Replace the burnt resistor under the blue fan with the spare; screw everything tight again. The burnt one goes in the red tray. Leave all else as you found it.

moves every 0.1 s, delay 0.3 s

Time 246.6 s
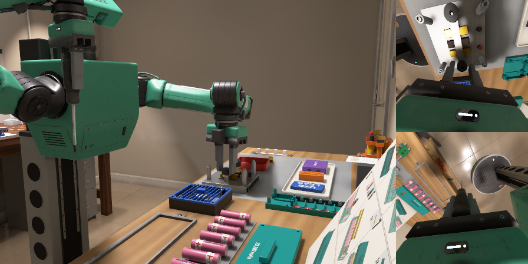C509 R436506428500600500429500570029e359478384 L519566483500600500575500434036e538528573

L499499501500525500500e501495501
L499499502500550500500
L500499502500559500500
L500499501500559500500
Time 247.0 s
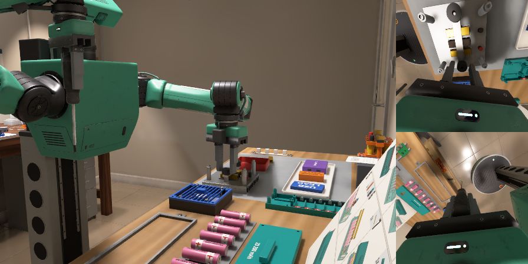C509 R436506428500600500429500570029e359478384 L519566483500600500565500424036e538527573

L500499501499559500500e501492500
L499499501499559500500
L499499502500560499500
L499499501500560499500
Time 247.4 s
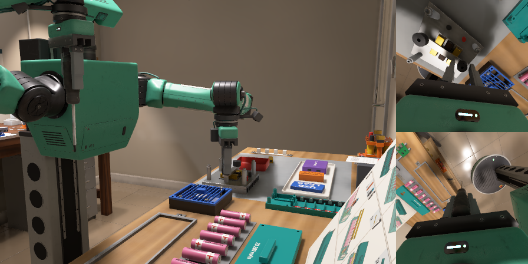C509 R436506428500600500429500570029e359478384 L519566483500600500493500400036e538525573

L500499501500559500500
L500499501500559500500e501494501
L500499501500560500500
L499499501500560500500
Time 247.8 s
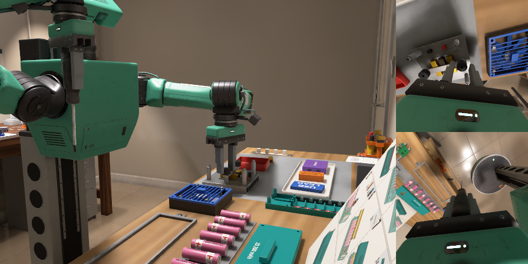C509 R436506428500600500429500570029e359478384 L519566483500600500412500453036e538523574

L499499501500560500500
L499499502500559499500e500496499
L500499502500560499500
L500499501500559500500
